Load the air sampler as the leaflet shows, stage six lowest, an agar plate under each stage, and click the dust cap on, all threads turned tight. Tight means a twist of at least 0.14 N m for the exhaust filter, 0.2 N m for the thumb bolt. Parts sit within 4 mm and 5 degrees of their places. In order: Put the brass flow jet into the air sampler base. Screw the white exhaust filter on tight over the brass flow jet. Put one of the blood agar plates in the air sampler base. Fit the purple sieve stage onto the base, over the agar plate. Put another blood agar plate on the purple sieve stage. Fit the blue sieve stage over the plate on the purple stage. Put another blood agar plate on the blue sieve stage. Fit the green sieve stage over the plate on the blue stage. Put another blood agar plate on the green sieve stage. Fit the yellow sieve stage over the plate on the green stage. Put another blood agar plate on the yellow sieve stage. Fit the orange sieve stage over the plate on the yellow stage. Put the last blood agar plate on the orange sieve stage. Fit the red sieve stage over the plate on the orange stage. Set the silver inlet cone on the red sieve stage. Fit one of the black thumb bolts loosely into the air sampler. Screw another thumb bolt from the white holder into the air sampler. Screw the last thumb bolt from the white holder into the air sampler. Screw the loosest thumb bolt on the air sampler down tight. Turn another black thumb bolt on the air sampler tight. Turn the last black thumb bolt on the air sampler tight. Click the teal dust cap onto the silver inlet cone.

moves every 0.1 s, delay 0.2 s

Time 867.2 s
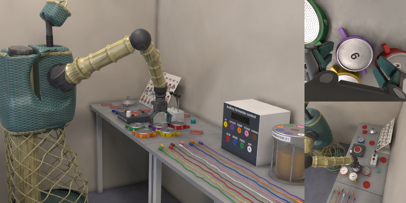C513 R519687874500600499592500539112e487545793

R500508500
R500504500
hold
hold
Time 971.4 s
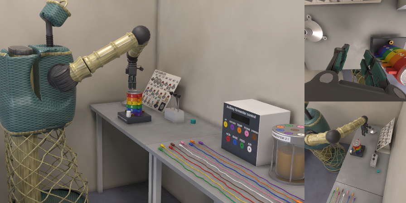C513 R469647977500600498516499401044e486544864

R493518553501484500500e490527547
R493518553501484499500e487528547
R493518552501485499500e485530546
R493517552501485500500e483531545
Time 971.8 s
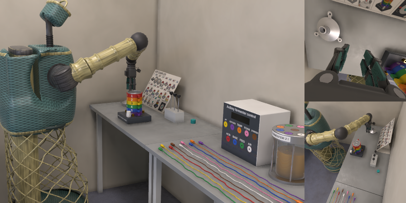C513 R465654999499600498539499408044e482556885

R494517552501484500500e480532545
R494516547501486499500e479529540
R495514539501488499500
R497509529501491499500
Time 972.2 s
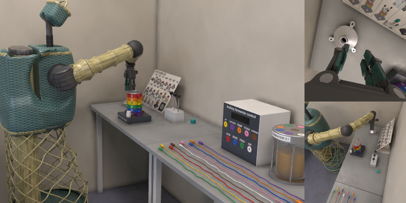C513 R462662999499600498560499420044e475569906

R498506519501494499500
R499503510
R500502503
hold
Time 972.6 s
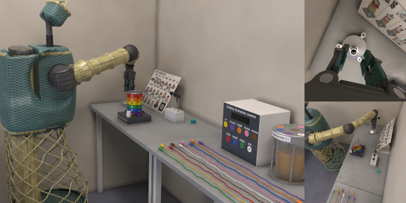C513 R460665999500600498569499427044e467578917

hold
hold
hold
R497508498
R494516496e504508498
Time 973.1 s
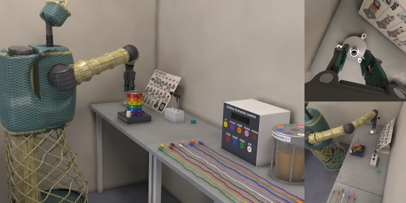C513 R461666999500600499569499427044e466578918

R495520497
R498519498
R499517499
R499514500
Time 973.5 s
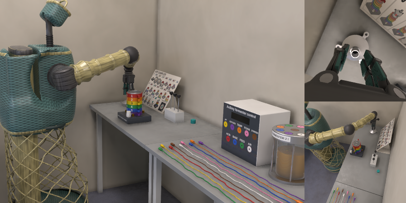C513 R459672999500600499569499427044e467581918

R500512500
R500510500
R500506500
hold
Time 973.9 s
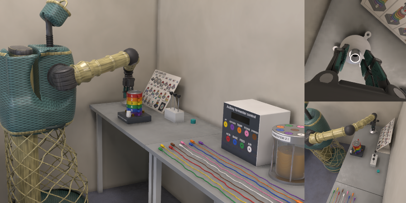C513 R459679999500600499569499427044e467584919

hold
hold
R500499500500500500472
hold
hold
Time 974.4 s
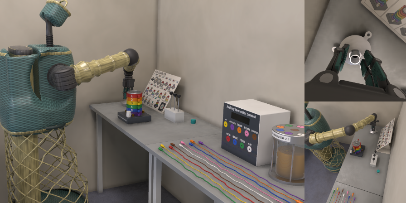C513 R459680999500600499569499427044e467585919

hold
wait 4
R500492499e502498497
R500482497e504492493
R502472488
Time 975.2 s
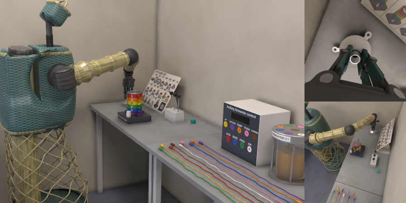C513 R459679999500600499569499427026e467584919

R504465478
R507465467e520471468
R509468460500499501500
R510470458
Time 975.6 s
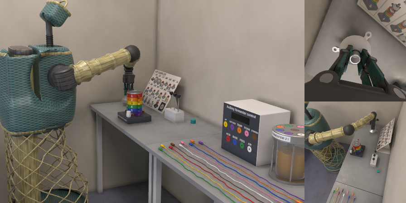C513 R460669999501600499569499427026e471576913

R509469458e518472460
R508469458e517475459
R508470457499499500500e515477459
R509470457e513477458
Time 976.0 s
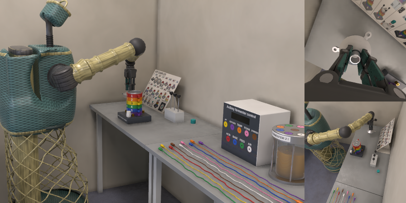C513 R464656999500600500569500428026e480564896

R509470458e511478457
R509470458e509479457
R508470457e508481456
R508469457e507482455
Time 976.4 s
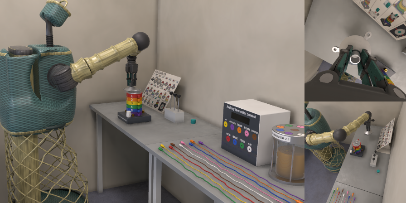C513 R468643992501600500570499428026e486553877

R509470458e505483455
R510474457500499500500e505487454
R510480454e505490452
R510487451e505494451
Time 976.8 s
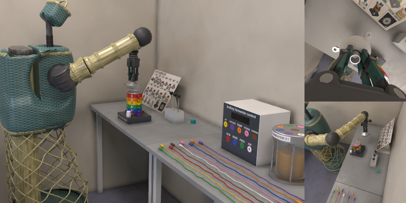C513 R471630974500600500570499428026e488545857

R510494450499500501500e505498450
R511497450e504502450
R511498452e502503451
R509498459499499500500e500502459
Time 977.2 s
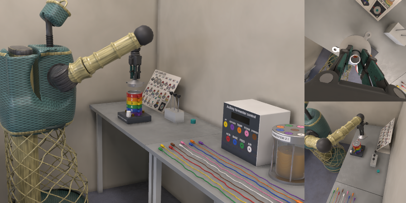C513 R476624953500600500571500429026e491542835

R506499468e499502468
R504500479e499502478
R503499487e500502487
R501498494e500500494
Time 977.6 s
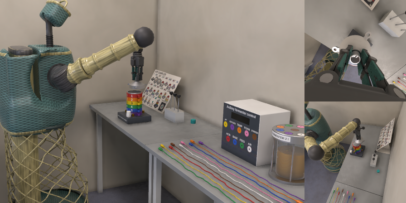C513 R480623935500600500571500430026e491544817

hold
hold
hold
hold
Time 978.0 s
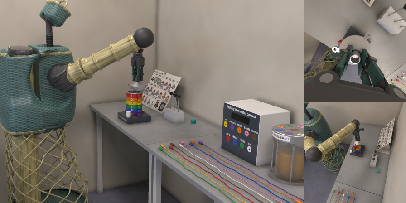C513 R480623931500600499571499430026e491544813

hold
hold
R494501495
R489503490
R488505489
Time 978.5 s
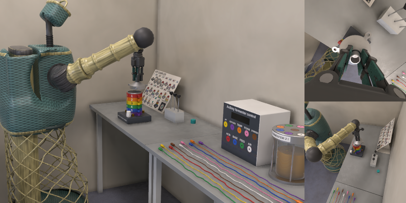C513 R480623931500600499571499430026e491544813

R490508491
R494510496
R498510499e503506501
R500509500e504507502
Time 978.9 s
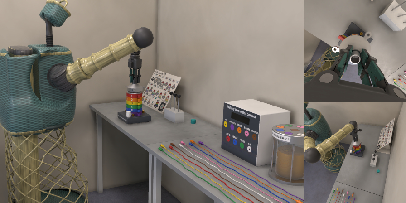C513 R476626927500600499571499430026e490544810

R500507500
R500503500
R499501501
hold
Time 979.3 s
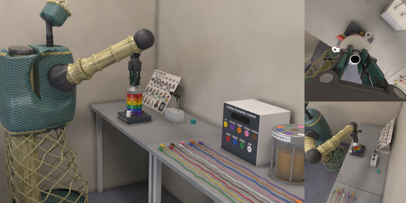C513 R476630927500600499571499430026e492546811

hold
hold
R500500500500501500514
hold
R500500500500500500500
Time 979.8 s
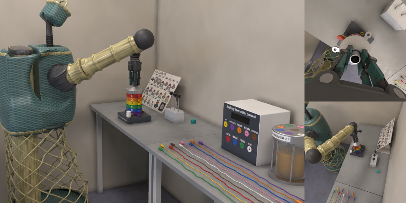C513 R476630927500600499571499430026e492546811

hold
R499495500
R499487500
R503478501500499500500
